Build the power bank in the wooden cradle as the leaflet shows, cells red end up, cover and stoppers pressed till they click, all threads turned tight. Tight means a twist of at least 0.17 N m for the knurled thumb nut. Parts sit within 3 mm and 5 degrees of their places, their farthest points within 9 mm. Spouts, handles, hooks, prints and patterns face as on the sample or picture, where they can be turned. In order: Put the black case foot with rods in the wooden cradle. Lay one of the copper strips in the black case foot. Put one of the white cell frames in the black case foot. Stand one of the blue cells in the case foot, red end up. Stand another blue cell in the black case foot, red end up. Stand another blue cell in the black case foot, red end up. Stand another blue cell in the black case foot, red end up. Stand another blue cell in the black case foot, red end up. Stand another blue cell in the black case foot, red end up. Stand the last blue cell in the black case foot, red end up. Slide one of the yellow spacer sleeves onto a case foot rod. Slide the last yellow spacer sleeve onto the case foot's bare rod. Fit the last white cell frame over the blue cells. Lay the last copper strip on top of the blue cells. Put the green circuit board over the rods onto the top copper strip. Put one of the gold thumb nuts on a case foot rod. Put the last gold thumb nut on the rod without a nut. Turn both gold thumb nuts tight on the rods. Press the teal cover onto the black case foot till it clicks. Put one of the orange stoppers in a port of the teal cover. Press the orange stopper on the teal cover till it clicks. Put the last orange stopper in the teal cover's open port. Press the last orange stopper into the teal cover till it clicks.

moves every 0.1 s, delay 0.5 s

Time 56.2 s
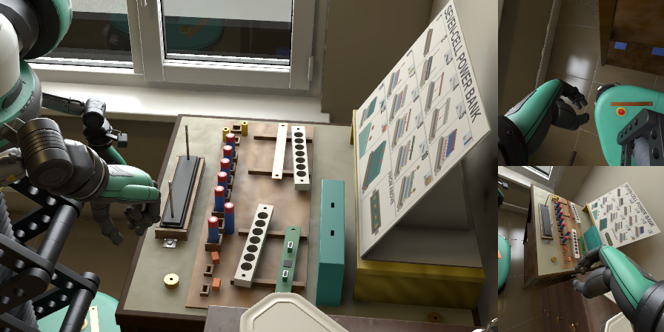C538 R457673435500600499569501572018t515530624i524563625m507563625r490540566l478539560e365643393 L411790592461582457439442445014t515468625i523439626m506439626r490460566l478460559e338698594

R500500500e515528497 L500522500e502517497
Re517529497 L500521500e502516497
Re520531496 L500520501e502516498
Re526535495 L500520501e502516498
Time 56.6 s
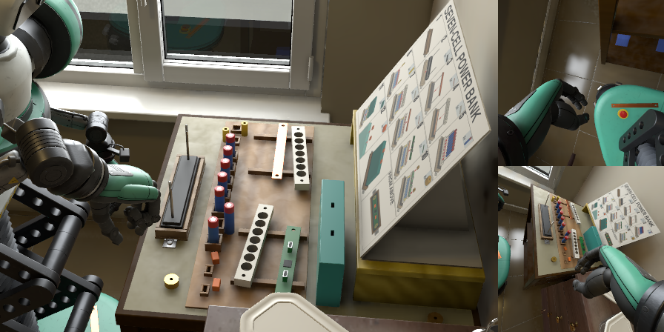C538 R457672435500600498569501572018t515530624i524563625m507563625r490540566l478539560e368653393 L411800592461581457440442445014t515468625i523439626m506439626r490460566l478460559e339706593

R500501500e534540494 L500520500e502515498
Re541543494 L500519499e503514497
Re547542496 L500518500e502514497
R499501500e552541499 L501516500e502513498
